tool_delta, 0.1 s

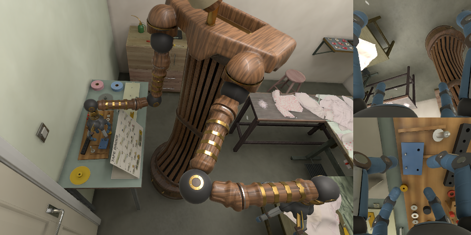R -427 1228 735, 5 99 -15, -72 14 68, 81, tips 0 -50 179, 50 0 179, 0 50 179, -50 0 179. L 536 868 191, 0 100 0, -91 0 -42, 195, tips 0 110 179, 110 0 179, 0 -110 179, -110 0 179. Base. Camera 1339, 8 79 60, 100 -10 0

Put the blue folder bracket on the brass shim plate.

R501500509500501500501t500500500i500500500m500501500r500500500 L500500500 B500500500
